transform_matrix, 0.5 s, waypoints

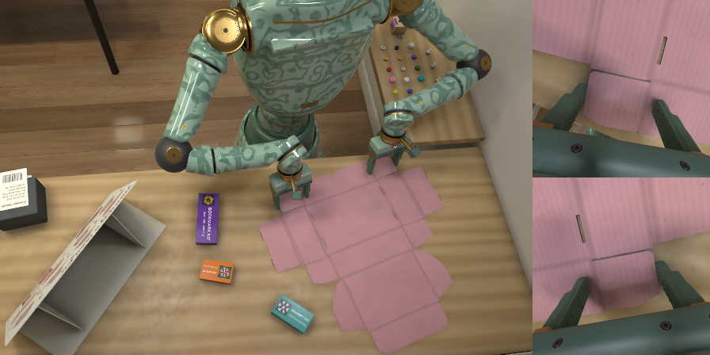R 394 -139 19, 26 6 -96, 7 -100 -4, 82. L 376 169 20, 27 -3 -96, 5 -100 5, 81. Base. Camera 815 -451 1243, -38 20 -91, 33 94 7
right matrix: 0.963 0.069 0.262 0.394 0.056 -0.997 0.058 -0.139 0.265 -0.042 -0.963 0.019; gripper: 0.082
left matrix: 0.962 0.047 0.267 0.376 0.057 -0.998 -0.031 0.169 0.265 0.045 -0.963 0.020; gripper: 0.081
base: 0.000 0.000 0.000

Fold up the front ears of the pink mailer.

right matrix: 0.954 0.007 0.299 0.396 -0.017 -0.997 0.080 -0.131 0.299 -0.081 -0.951 0.050; gripper: 0.070
left matrix: 0.944 0.110 0.310 0.380 0.132 -0.990 -0.051 0.160 0.301 0.089 -0.949 0.050; gripper: 0.070
